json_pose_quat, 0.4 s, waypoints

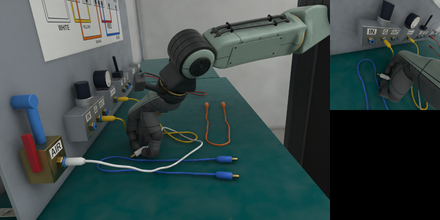R 450 -250 -1, 25 3 -97, -16 -98 -7, 11, tips 22 35 129, 23 78 130, 8 52 89, -13 49 80. Base. Camera 721 157 280, -62 -71 -34, -73 68 -8
{"arm": {"position": [0.450, -0.250, -0.001], "rotation": [0.027, -0.988, 0.083, -0.124], "gripper": 0.011, "thumb": [0.022, 0.035, 0.129], "index": [0.023, 0.078, 0.130], "middle": [0.008, 0.052, 0.089], "ring": [-0.013, 0.049, 0.080]}, "base": [0.000, 0.000, 0.000]}

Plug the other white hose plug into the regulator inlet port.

{"arm": {"position": [0.450, -0.250, -0.004], "rotation": [0.025, -0.988, 0.083, -0.125], "middle": [0.008, 0.052, 0.090]}}
